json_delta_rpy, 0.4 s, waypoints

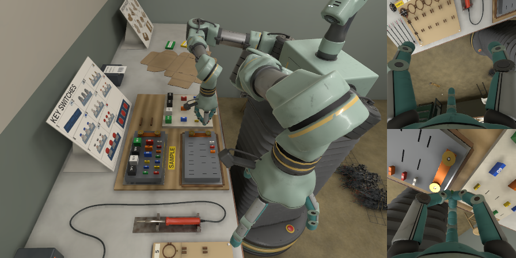R 396 -91 93, 0 -1 -100, -19 -98 1, 0, tips 0 -8 144, 4 6 144, -5 6 143. L 430 438 353, 0 0 -100, 0 -100 0, 142, tips 0 82 147, 71 -41 147, -71 -41 147. Base. Camera 617 605 754, -17 -69 -70, -98 21 4

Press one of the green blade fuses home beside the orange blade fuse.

{"right": {"position": {"x": 0.9, "y": 115.9, "z": -0.2}, "rotation": {"roll": 0.3, "pitch": -0.1, "yaw": 0.0}, "grip": 0.35, "thumb": {"thumb_x": 0.0, "thumb_y": 34.0, "thumb_z": -28.0}, "index": {"index_x": -36.7, "index_y": -24.5, "index_z": -45.8}, "middle": {"middle_x": 35.9, "middle_y": -24.2, "middle_z": -43.0}}, "left": {"position": {"x": -0.1, "y": 0.8, "z": -0.2}}, "base": {"forward": 0.0, "left": 0.1, "turn_left": 0.0}}
